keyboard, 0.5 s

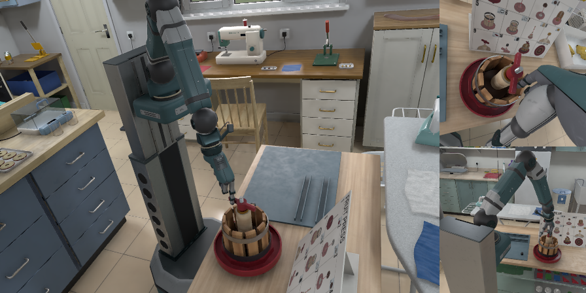R -79 673 837, -15 93 33, 38 36 -85, 73, tips 15 -12 123, 14 108 123, 7 43 74. Base. Camera 1699, -7 53 85, 99 14 0

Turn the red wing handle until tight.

> d54 f1 s8 q5 x2 index 1 -3 1
